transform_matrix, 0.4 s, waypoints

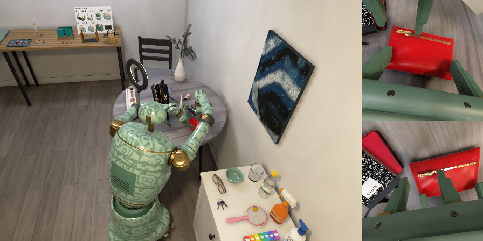R 716 -91 51, 0 1 -100, -84 -54 0, 46. L 652 -72 32, 41 -63 -65, -84 -54 -1, 97. Base. Camera -612 -643 1306, 65 34 -68, 51 -86 5
right matrix: 0.540 -0.842 -0.004 0.716 -0.842 -0.540 0.008 -0.091 -0.010 -0.001 -1.000 0.051; gripper: 0.046
left matrix: 0.347 -0.841 0.415 0.652 -0.556 -0.541 -0.632 -0.072 0.756 -0.011 -0.655 0.032; gripper: 0.097
base: 0.000 0.000 0.000

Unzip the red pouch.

right matrix: 0.540 -0.842 -0.001 0.717 -0.842 -0.540 0.008 -0.090 -0.007 -0.004 -1.000 0.043
left matrix: 0.345 -0.840 0.418 0.653 -0.554 -0.542 -0.632 -0.075 0.758 -0.014 -0.653 0.013
